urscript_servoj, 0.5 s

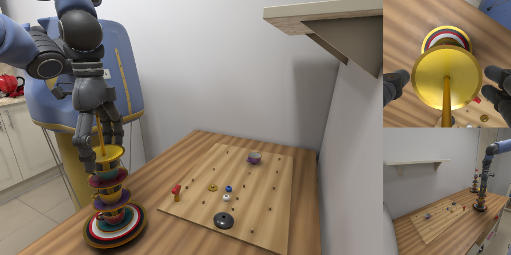R joints 140 59 -130 136 -76 19 41, 527 -351 253, 0 0 -100, -50 87 0, 104, tips 0 -65 177, 15 62 178, -15 62 178. Torso joints 663. Base. Camera 954 -622 475, -50 79 -35, 85 53 -1
servoj([2.4410, 1.0271, -2.2771, 2.3720, -1.3311, 0.3357, 0.7120])
rq_move(81)
set_thumb([0.000, -0.065, 0.177])
set_index([0.015, 0.062, 0.178])
set_middle([-0.015, 0.062, 0.178])
set_torso([0.663])
set_base([0.000, 0.000, 0.0000])

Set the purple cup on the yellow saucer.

servoj([2.4404, 1.0245, -2.2749, 2.3728, -1.3301, 0.3371, 0.7156])
rq_move(80)
set_thumb([0.000, -0.064, 0.177])
set_middle([-0.015, 0.063, 0.178])
set_base([0.000, 0.000, 0.0001])
